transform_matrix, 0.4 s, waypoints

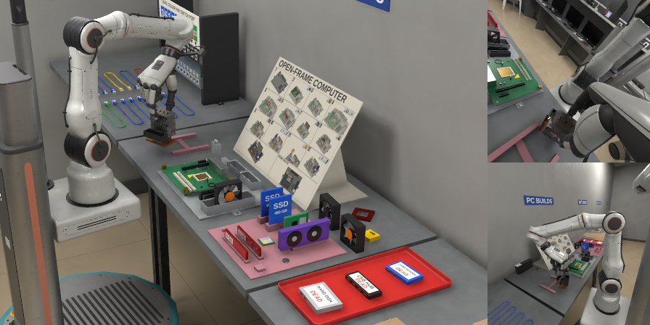R 359 60 939, 2 -1 -100, -96 -29 -1, 21, tips 21 37 176, 22 94 178, 9 63 89, -14 61 79, -31 59 72. Base. Camera -742 -2132 1888, 50 76 -42, 84 -55 0
matrix: 0.292 -0.956 0.018 0.359 -0.956 -0.292 -0.010 0.060 0.015 -0.014 -1.000 0.939; gripper: 0.021; thumb: 0.021 0.037 0.176; index: 0.022 0.094 0.178; middle: 0.009 0.063 0.089; ring: -0.014 0.061 0.079; little: -0.031 0.059 0.072
base: 0.000 0.000 0.000

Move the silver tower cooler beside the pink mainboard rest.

matrix: -0.090 -0.996 0.007 0.322 -0.996 0.090 -0.005 0.058 0.004 -0.007 -1.000 0.915; gripper: 0.005; thumb: 0.025 0.077 0.163; index: 0.028 0.054 0.162; ring: -0.015 0.061 0.079
base: -0.001 0.000 -0.001
